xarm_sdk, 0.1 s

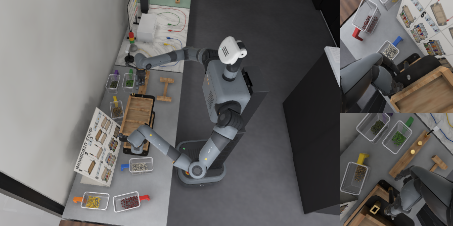R 536 -291 212, 16 74 -66, -11 -65 -75, 54, tips 17 -1 124, 28 94 125, 6 44 75, -13 40 67. L 557 134 206, -15 -74 -65, -14 -64 76, 23, tips 16 -27 124, 25 -67 124, 6 -67 125, -13 -40 67. Base. Camera 488 742 1462, -10 -54 -84, -99 12 5
right.set_servo_cartesian([535.6, -290.8, 211.5, -131.0, -0.9, -11.1])
right.set_gripper_position(476)
right.move_thumb(17.1, -1.1, 123.5)
right.move_index(27.9, 94.3, 125.4)
right.move_middle(5.6, 44.1, 75.1)
right.move_ring(-13.1, 40.2, 66.6)
left.set_servo_cartesian([557.0, 133.9, 205.7, 130.6, -0.6, -11.8])
left.set_gripper_position(207)
left.move_thumb(16.5, -26.7, 123.6)
left.move_index(25.3, -66.6, 124.3)
left.move_middle(5.6, -66.7, 124.8)
left.move_ring(-13.1, -40.1, 66.5)
base.move(0.0, 0.0, 0.0)

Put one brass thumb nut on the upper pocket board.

right.set_servo_cartesian([528.7, -321.0, 201.7, -134.3, 0.6, -6.6])
right.set_gripper_position(345)
right.move_thumb(17.1, 10.9, 123.5)
right.move_index(26.9, 84.3, 125.4)
right.move_middle(5.6, 44.1, 75.0)
right.move_ring(-13.2, 40.1, 66.5)
left.set_servo_cartesian([561.4, 159.6, 207.5, 130.6, -0.6, -11.8])
left.move_thumb(16.4, -26.5, 123.5)
left.move_index(25.0, -66.5, 124.3)
left.move_middle(5.6, -66.7, 124.9)
left.move_ring(-13.2, -40.0, 66.5)
